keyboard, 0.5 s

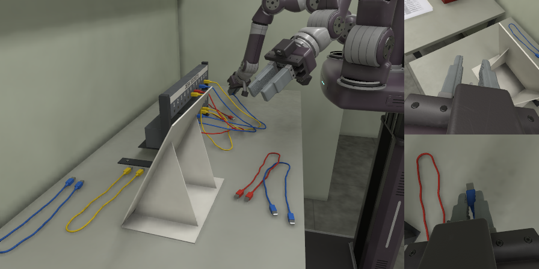R 144 474 1556, -27 71 65, 92 -1 39, 14. L 121 199 656, -70 53 -48, -56 1 83, 29. Base. Camera 563, 0 41 91, 100 1 0

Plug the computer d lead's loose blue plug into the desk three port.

R> d48 r40 s32 k1 q5 x14
